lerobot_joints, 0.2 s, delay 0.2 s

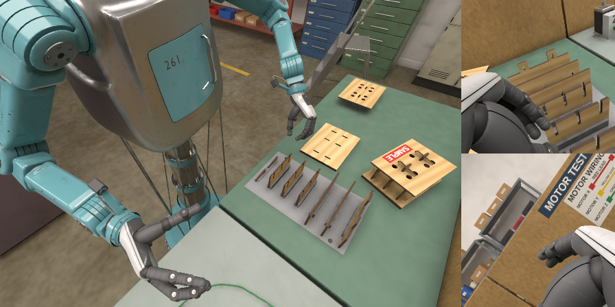R joints -35 24 13 122 22 6 102, 382 -332 1226, 76 63 16, 65 -76 -4, 96, tips 15 -12 123, 21 106 124, 4 106 125. L joints 36 61 -73 113 34 -31 66, 388 179 1048, -8 -41 -91, -99 17 1, 17, tips 15 -31 125, 21 -63 125, 4 -63 125. Torso joints 553. Base. Camera 504 -412 1587, -36 56 -74, 85 52 -2
{"right_j1.pos": -34.5, "right_j2.pos": 23.8, "right_j3.pos": 13.3, "right_j4.pos": 122.3, "right_j5.pos": 22.3, "right_j6.pos": 6.4, "right_j7.pos": 102.2, "right_grip.pos": 100, "right_thumb_x.pos": 15.0, "right_thumb_y.pos": -12.0, "right_thumb_z.pos": 123.1, "right_index_x.pos": 21.2, "right_index_y.pos": 105.6, "right_index_z.pos": 124.3, "right_middle_x.pos": 4.0, "right_middle_y.pos": 106.3, "right_middle_z.pos": 125.3, "left_j1.pos": 36.3, "left_j2.pos": 60.9, "left_j3.pos": -72.5, "left_j4.pos": 113.2, "left_j5.pos": 34.1, "left_j6.pos": -31.3, "left_j7.pos": 65.8, "left_grip.pos": 18, "left_thumb_x.pos": 14.9, "left_thumb_y.pos": -30.9, "left_thumb_z.pos": 124.6, "left_index_x.pos": 21.2, "left_index_y.pos": -62.7, "left_index_z.pos": 125.1, "left_middle_x.pos": 4.1, "left_middle_y.pos": -62.7, "left_middle_z.pos": 125.2, "t1.pos": 552.9, "forward.pos": 0.0, "left.pos": 0.0, "turn_left.pos": 0.0}

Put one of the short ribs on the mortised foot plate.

{"right_j1.pos": -34.5, "right_j2.pos": 23.4, "right_j3.pos": 13.2, "right_j4.pos": 122.8, "right_j5.pos": 22.0, "right_j6.pos": 6.0, "right_j7.pos": 101.8, "right_grip.pos": 100, "right_thumb_x.pos": 15.0, "right_thumb_y.pos": -12.0, "right_thumb_z.pos": 123.1, "right_index_x.pos": 21.2, "right_index_y.pos": 105.6, "right_index_z.pos": 124.3, "right_middle_x.pos": 4.0, "right_middle_y.pos": 106.3, "right_middle_z.pos": 125.3, "left_j1.pos": 36.2, "left_j2.pos": 61.2, "left_j3.pos": -72.6, "left_j4.pos": 113.0, "left_j5.pos": 34.4, "left_j6.pos": -30.7, "left_j7.pos": 65.6, "left_grip.pos": 18, "left_thumb_x.pos": 14.8, "left_thumb_y.pos": -30.6, "left_thumb_z.pos": 124.6, "left_index_x.pos": 21.2, "left_index_y.pos": -62.9, "left_index_z.pos": 125.1, "left_middle_x.pos": 4.1, "left_middle_y.pos": -62.9, "left_middle_z.pos": 125.3, "t1.pos": 552.9, "forward.pos": 6.3, "left.pos": -32.4, "turn_left.pos": -0.3}
